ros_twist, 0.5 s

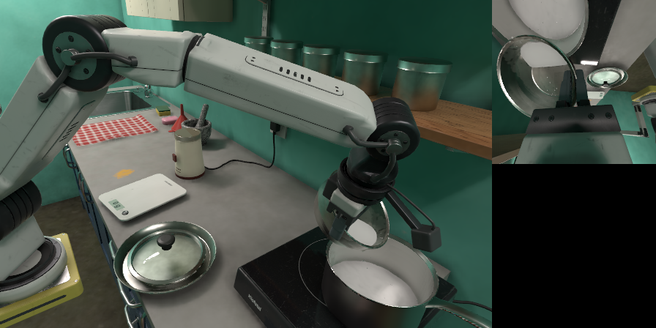R 535 -328 236, 10 24 -97, -98 -12 -14, 6. Camera 195 -538 534, 53 72 -46, 81 -58 3

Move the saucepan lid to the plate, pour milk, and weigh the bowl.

twist: {linear: {x: -0.004, y: 0.014, z: -0.010}, angular: {x: -0.66, y: -0.16, z: 0.00}}
gripper: {position: 0.000}
